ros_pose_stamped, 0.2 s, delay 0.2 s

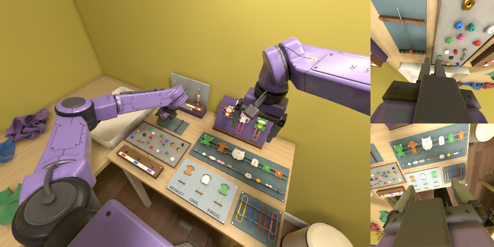R 488 39 286, 0 0 -100, 0 -100 0, 94. L 529 440 66, -3 45 -89, -100 5 6, 16. Base. Camera 118 42 653, 57 36 -74, 53 -85 0
right_pose: {position: {x: 0.4879, y: 0.0386, z: 0.2863}, orientation: {x: 1.000, y: -0.001, z: 0.000, w: 0.000}}
right_gripper: {position: 0.0940}
left_pose: {position: {x: 0.5290, y: 0.4395, z: 0.0664}, orientation: {x: -0.664, y: 0.711, z: 0.180, w: 0.147}}
left_gripper: {position: 0.0157}
base: {forward: 0.0000, left: 0.0000, turn_left: 0.000}

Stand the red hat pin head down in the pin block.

right_pose: {position: {x: 0.4876, y: 0.0386, z: 0.2864}, orientation: {x: 1.000, y: -0.001, z: 0.000, w: 0.000}}
left_pose: {position: {x: 0.5795, y: 0.4351, z: 0.0625}, orientation: {x: -0.661, y: 0.654, z: 0.264, w: 0.256}}
base: {forward: -0.0001, left: 0.0000, turn_left: 0.000}
